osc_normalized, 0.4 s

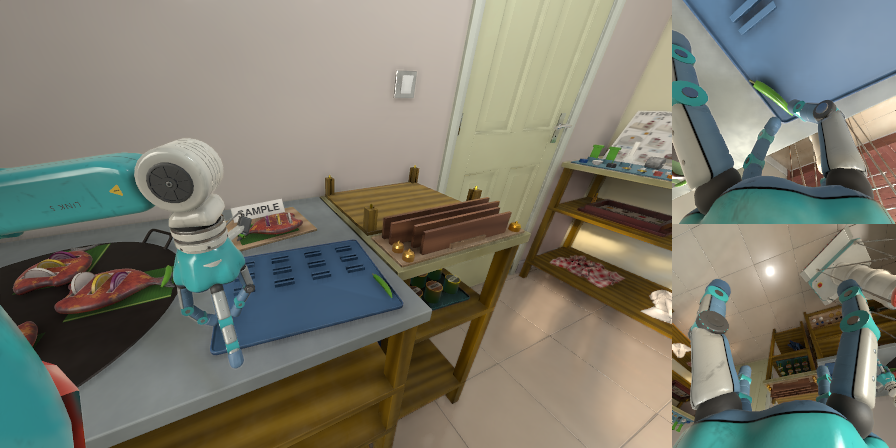R 301 -379 423, 0 0 -100, 0 100 0, 126, tips 0 -73 123, 72 0 123, 0 72 123, -72 0 123. L 245 361 44, 0 1 -100, 95 -32 0, 15, tips 0 15 124, 96 0 108, 0 -14 123, -96 0 108. Base. Head 40 27. Camera 146 59 332, 68 57 -45, 64 -77 0

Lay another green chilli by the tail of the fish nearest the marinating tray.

[0.000, 0.000, 0.000, 0.000, 0.000, 0.000, -1.00, 0.000, 0.000, 0.000, 0.000, 0.000, 0.000, 0.000, 0.000, 0.000, 0.000, 0.000, 0.000, -0.007, 0.003, -0.157, 0.000, 0.000, 0.000, 0.76, 0.000, 0.000, 0.000, 0.000, 0.000, 0.000, 0.000, 0.000, 0.000, 0.000, 0.000, 0.000, 0.000, 0.000, 0.000, 0.000, 0.000]
